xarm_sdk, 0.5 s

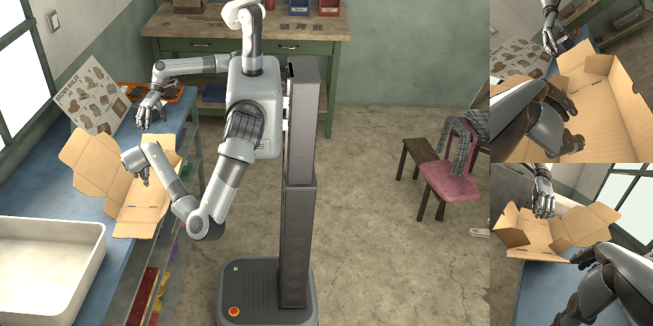R 477 -349 942, -9 28 -96, 56 81 18, 96, tips 17 -12 122, 29 105 124, 6 106 125, -18 106 121. L 454 3 921, 0 -11 -99, -29 95 -10, 32, tips 17 -22 123, 26 -70 124, 6 -71 124, -15 -72 121. Base. Camera 39 1290 1981, 3 -79 -61, -100 -2 -2
right.set_servo_cartesian([476.9, -348.7, 942.1, 169.4, -13.4, 147.6])
right.set_gripper_position(850)
right.move_thumb(16.8, -12.3, 122.0)
right.move_index(29.0, 105.4, 123.7)
right.move_middle(5.6, 106.5, 124.6)
right.move_ring(-17.9, 105.9, 121.1)
left.set_servo_cartesian([454.3, 2.6, 920.8, -174.1, -1.7, -163.3])
left.set_gripper_position(280)
left.move_thumb(17.0, -22.3, 123.3)
left.move_index(25.6, -70.0, 124.4)
left.move_middle(5.6, -70.8, 124.5)
left.move_ring(-14.8, -72.1, 120.9)
base.move(0.0, 0.0, 0.0)

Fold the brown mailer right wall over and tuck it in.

right.set_servo_cartesian([509.1, -347.6, 936.1, 175.4, -25.1, 131.7])
right.move_thumb(16.9, -13.3, 122.0)
right.move_index(28.8, 105.6, 123.6)
right.move_middle(5.6, 107.1, 124.5)
right.move_ring(-17.9, 106.5, 121.0)
left.set_servo_cartesian([439.6, 13.8, 941.6, -167.1, -3.7, -143.2])
left.set_gripper_position(288)
left.move_thumb(16.9, -22.3, 123.6)
left.move_index(25.6, -70.7, 124.9)
left.move_middle(5.6, -71.1, 124.9)
left.move_ring(-14.8, -71.9, 120.9)
base.move(0.1, 0.0, 0.0)
